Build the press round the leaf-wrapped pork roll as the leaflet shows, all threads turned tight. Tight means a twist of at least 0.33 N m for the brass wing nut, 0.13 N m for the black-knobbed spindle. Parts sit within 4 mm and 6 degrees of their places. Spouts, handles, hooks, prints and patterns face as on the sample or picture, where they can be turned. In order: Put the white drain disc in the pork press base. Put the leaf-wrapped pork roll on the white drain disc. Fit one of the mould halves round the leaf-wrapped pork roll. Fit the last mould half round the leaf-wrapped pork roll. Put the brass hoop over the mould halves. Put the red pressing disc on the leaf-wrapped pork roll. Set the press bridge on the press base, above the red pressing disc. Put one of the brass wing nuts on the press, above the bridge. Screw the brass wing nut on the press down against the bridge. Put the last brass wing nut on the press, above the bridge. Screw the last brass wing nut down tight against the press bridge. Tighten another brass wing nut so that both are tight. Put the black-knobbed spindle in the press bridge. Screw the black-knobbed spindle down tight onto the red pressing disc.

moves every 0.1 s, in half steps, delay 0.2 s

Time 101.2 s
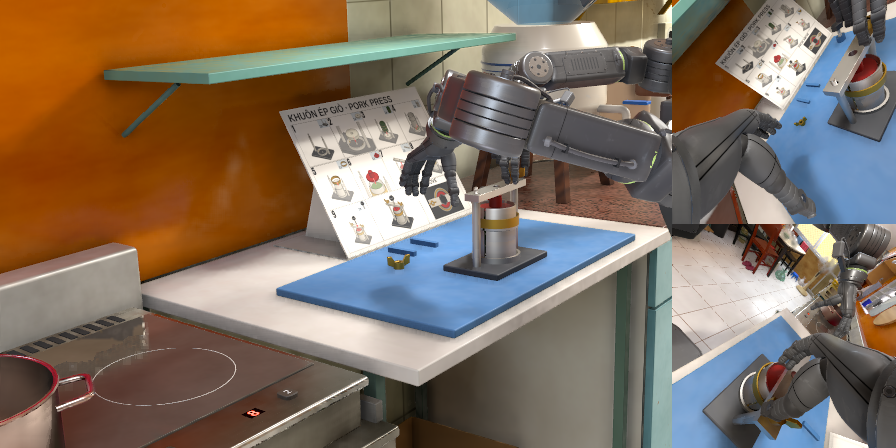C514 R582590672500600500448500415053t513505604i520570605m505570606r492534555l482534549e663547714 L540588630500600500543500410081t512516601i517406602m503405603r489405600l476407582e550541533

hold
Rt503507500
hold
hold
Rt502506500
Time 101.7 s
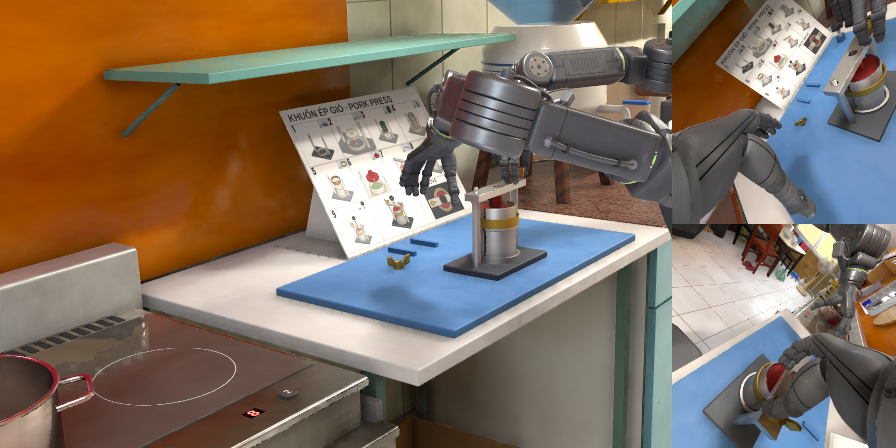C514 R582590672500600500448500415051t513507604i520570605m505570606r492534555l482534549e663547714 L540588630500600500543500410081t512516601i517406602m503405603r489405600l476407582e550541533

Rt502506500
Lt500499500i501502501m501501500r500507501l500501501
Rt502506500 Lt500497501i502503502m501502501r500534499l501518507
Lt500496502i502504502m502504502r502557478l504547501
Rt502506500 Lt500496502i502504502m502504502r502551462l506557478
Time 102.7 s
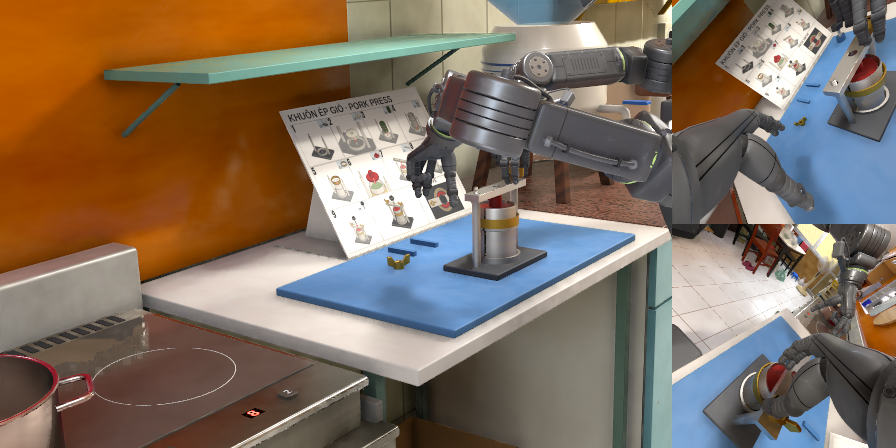C514 R582590672500600500448500415050t513508604i520570605m505570606r492534555l482534549e663547714 L540588630500600500543500410081t512510603i520411604m506410605r492466557l482467553e550541533

hold
Ll500500499
hold
R502496499 L499498504t500490501i500509501m500506500
R503494501 L495496516500502500500t500485501i500514501m500512500
R506482506500504500500 L487506538501506502500t500485501i500515501m500513500
R510466512500510500500 L478526564503510501500t500487500i500512500m500513500
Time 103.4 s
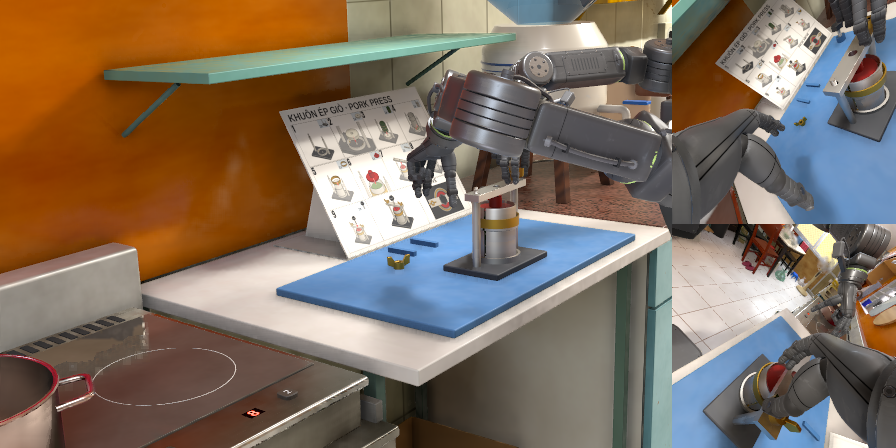C514 R582589673500600500448500415049t513509604i520570605m505570606r492534555l482534549e663547714 L540588631500600500543500410072t512502604i520419605m506416605r492466555l482467550e549541534

R514456519500518500500t501500500i500504500m500504500 L472548583503512501500t500486500i500512500m500512500
R521460527500528500500t500495500 L467562594504512501500t500493500i500511500m500512500e475504598
R526468534500538500500t498493500 L464570598505512503500t500494500i500505500m500510500
R529478537501542502500t498494500 L465572600505512503500t500497500i500503500m500505500
R530484535500542500500e556482503 L466574597505512503500t500499500m499500500
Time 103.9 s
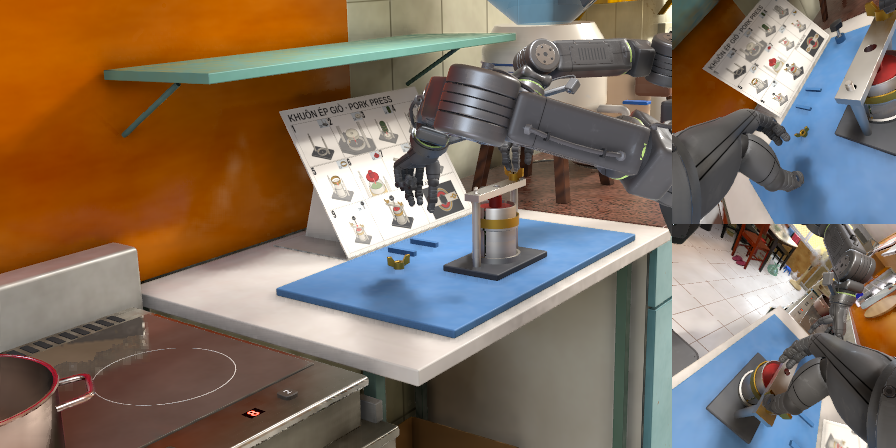C514 R585582676500600500437500422051t514510605i520573605m505574606r492534555l482534549e670543714 L534597647500600501536501407039t512487604i520436605m506433605r492466555l482467550e544541552

R530490535500542500500 L468576590505512503500t501495499i500505499m500501499r500500499l500500499
R528492535500542500500 L472572576505510503500t500501500i500501500m500500501r500500501l501500500
R528494535500542500500 L481566552505506503500t500495500i500503500m500503500r500500499l500500499
R528496535500544500500 L490548528503504503500t500500501i500498501m500500501r500500501l500500501
R528496535500544500500 L497526511i500499500m500501500
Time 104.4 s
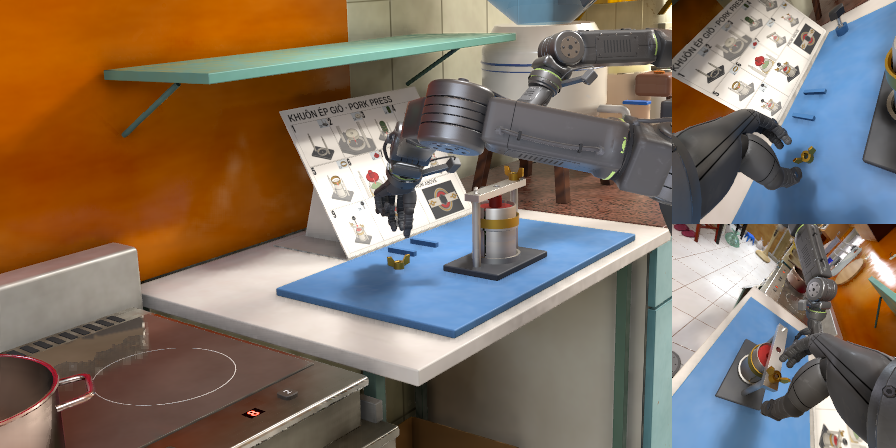C514 R591580685500600500415499448056t513505605i520574605m505574605r492534555l482534549e683540715 L526614667499600503527503404033t513483604i520439605m505437605r492467555l482467550e542550572

R528496535502542499500e542490495
R528496535502542499500e538490494 Lt500501500
R528498535500542500500e536492493
R528502535500542500500 Ll500500499
R528504535500542500500
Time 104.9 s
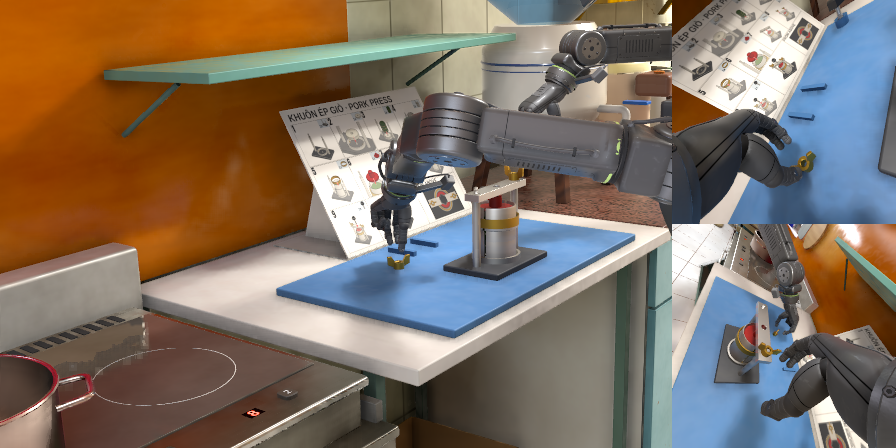C514 R597579694499600500402499479056t513505605i520574605m505574605r492534555l482534549e694539714 L525619670498600504526505403032t513483605i520438605m505438605r492467556l482467551e541552574

R528506535502542499500
R527512533502542499500
R527522533500542500500
R524534530500538500500
R517542520499526498500
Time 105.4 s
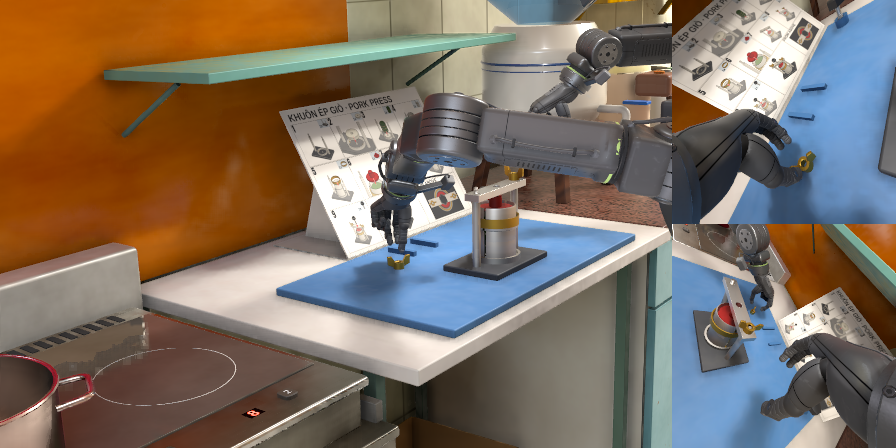C514 R604582703499600500401499516056t513505605i520574605m505574605r492534555l482534549e701540713 L525619670498600504526505403033t513483605i520438605m505438605r492467556l482467550e541553574

R510538512501516497500
R505524503
hold
hold
R501498497 L501498497
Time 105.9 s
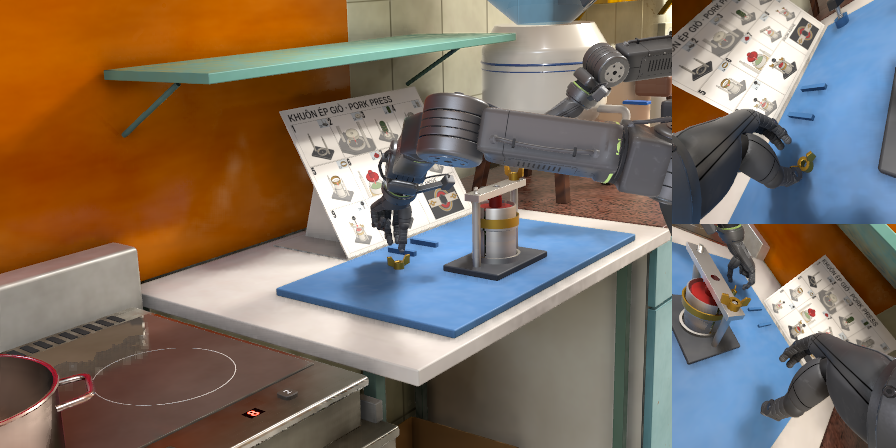C514 R606589706500600500404500529056t513505605i520574605m505574605r492534555l482534549e703543714 L525619670498600504526505404033t513483605i520438605m505438605r492467556l482467550e541553574

hold
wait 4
R499498496
Re496492499 L501498496
hold
hold
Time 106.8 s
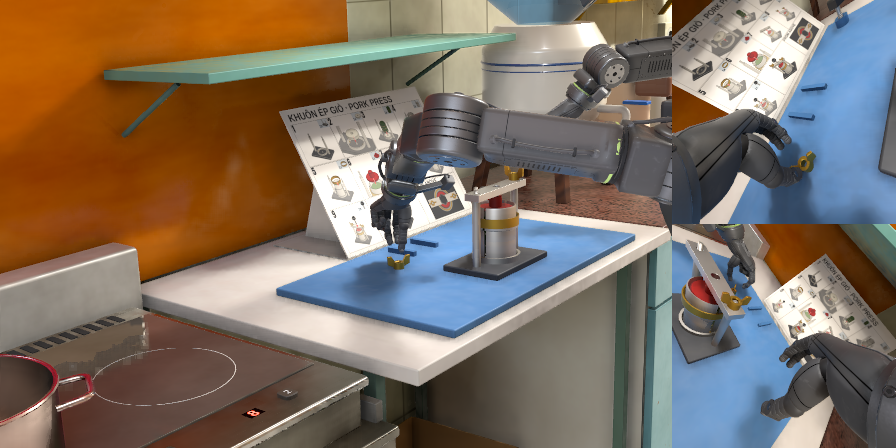C514 R606589706500600500404500529056t513505605i520574605m505574605r492534555l482534549e702542713 L525619670498600504526505404033t513483605i520438605m505438605r492467556l482467550e541553574

L501500497
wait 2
L502510499
L502524499500502500500t500499500i500501500m500502500e501510508
L501536497e499516511
L501540497t500497500i500502500m500502500e499520511
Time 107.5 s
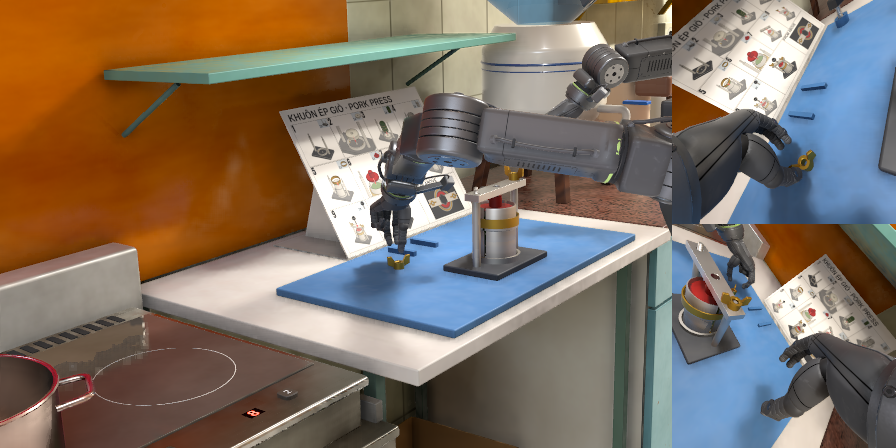C514 R606589706500600500404500529056t513505605i520574605m505574605r492534555l482534549e702542713 L525621669498600504525504403032t513483605i520438605m505438605r492467556l482467550e541553575

L501538497t500494500i500507500m500507500e499520511
L501532497i500510500m500505500e499518511
L501518497t500494500i500505500m500505500e500510506
Lt500495500i500505500m500505500e500506506
Lt500495500
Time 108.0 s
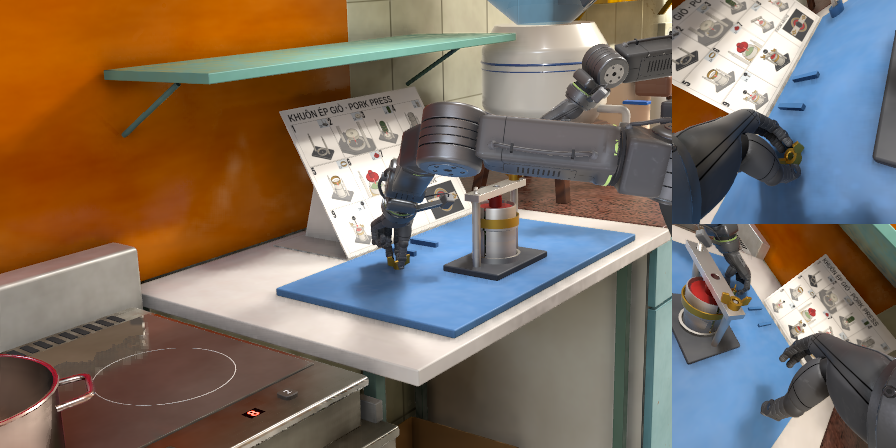C514 R605588706500600500404500529056t513505605i520574605m505574605r492534555l482534549e702542713 L525628669498600504525504403020t513478605i520446605m505444605r492467556l482467550e541556576

Lt500497499i500502499m500501499
Lt501493498i499503499m500501499r500500499
Lt501488496i499505498m500503498r500500497l501500498
Lt501487496m500504498
L502502499i499507498m500504498
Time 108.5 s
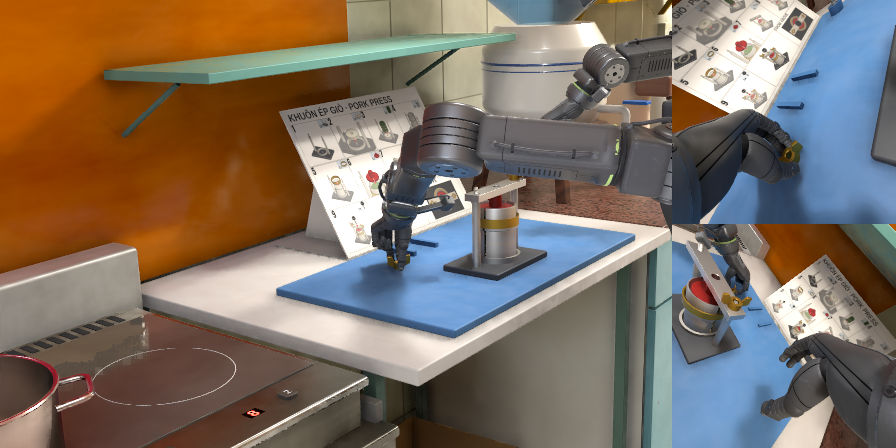C514 R606589706500600500404500529056t513505605i520574605m505574605r492534555l482534549e702542713 L525628669498600504525504403015t513476605i520448605m505448605r492467555l482467550e541557577

L504480499502502499500r500500498l501500498
L506454498r500500498
L517420493500508500500t501491498i499506498m500503499r500500498l500500498
L529396486500512500500t501493499i499505499m500502500r500500498l500500498e503454472
L548388480500522500500t501493498r500500498e505454463
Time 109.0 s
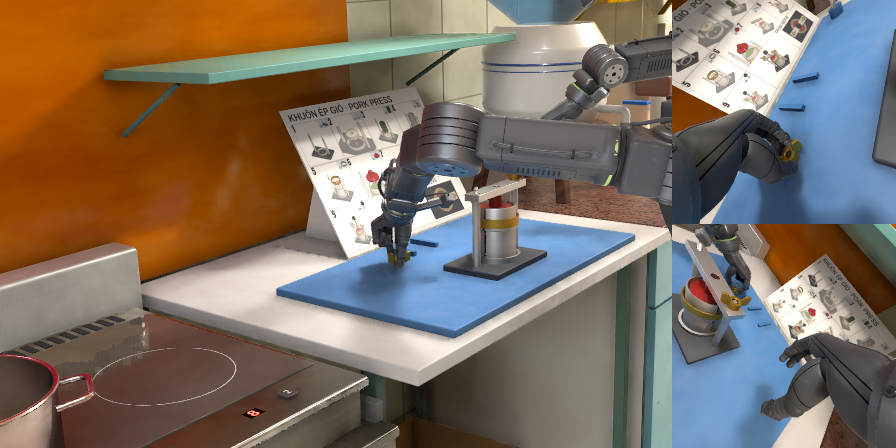C514 R605589706500600500404500529056t513505605i520574605m505574605r492534555l482534549e702542713 L526622669499600505523505403013t512474604i520448605m506449604r492467552l483467546e541554574

L563392474500528500500t502491497i499506498m499503499r500500498l500500498e505460456
L576400469500536500500t502490497i498507498m499504498r500499498l500499498e504470461
L582406467499538498500t502489497e505474463
L588410466499540498500e506476467
L590414465499542498500r500499499l500499499
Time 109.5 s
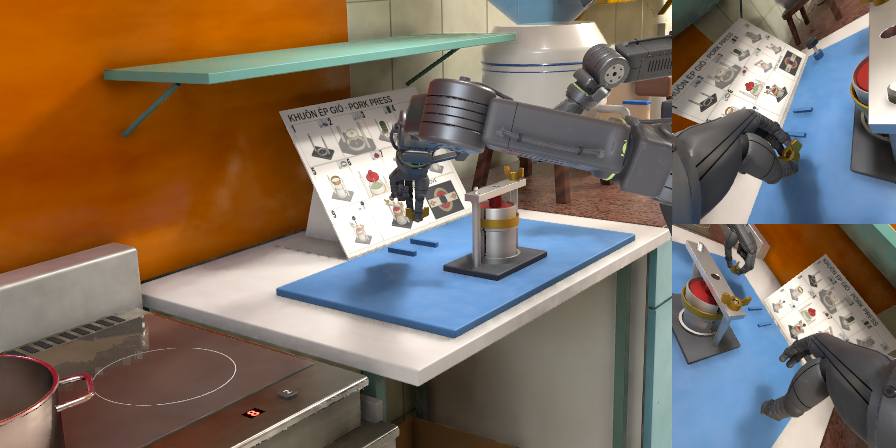C514 R606588706500600500404500529056t513505605i520574605m505574605r492534555l482534549e702542713 L538600665499600505505505400013t513474604i520448605m505449604r492466549l482467544e542545565

L588426466499542498500t501490497i499508497
L580440468499538498500
L562474476499530498500
L539504483499518498500r499499499
L520516491499510498500
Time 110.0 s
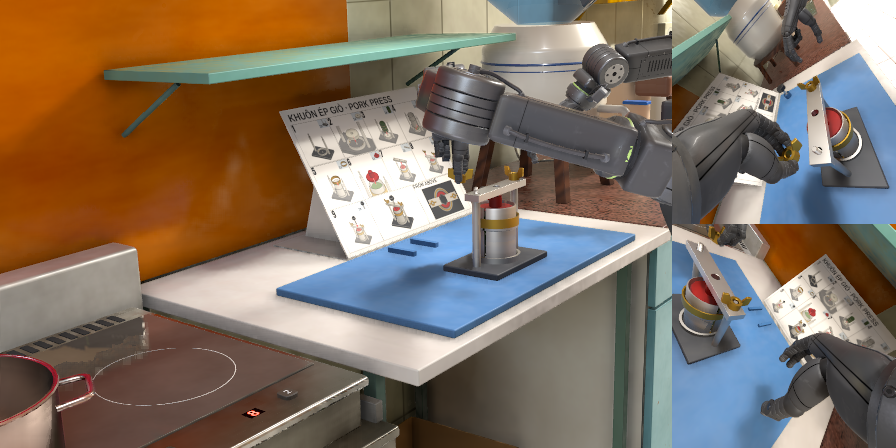C514 R606588706500600500404500529056t513505605i520574605m505574605r492534555l482534549e702542713 L556584658501600505475505403013t513474604i520448605m505449604r492465548l482465543e543542559

hold
hold
hold
Lt500491497i499506498m500502499r500499500
Lt500493499m500501500
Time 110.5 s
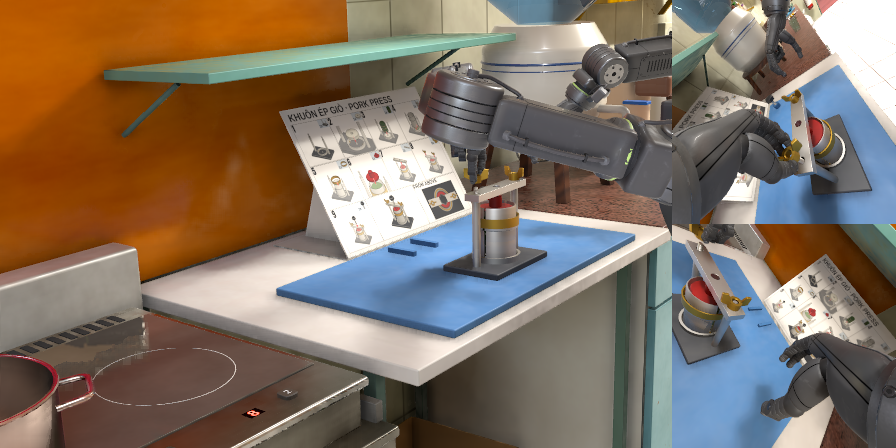C514 R605589706500600500404500529056t513505605i520574605m505574605r492534555l482534549e702542713 L560586656502600505469505405013t513474604i520448605m505449604r491464547l482465543e543543559

Li499505499
hold
hold
hold
L501504497497502499500
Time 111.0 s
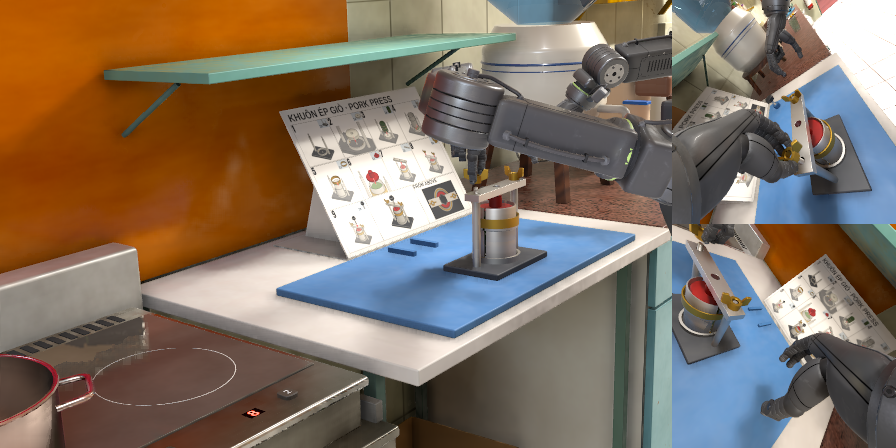C514 R605589706500600500404500529056t513505605i520574605m505574605r492534555l482534549e702542713 L560586656502600504469505405014t512474605i520448606m505448605r491464547l482465543e543543559

L499510498495504497500
L499512498
L499512498
L501512497
L501514497e501496504
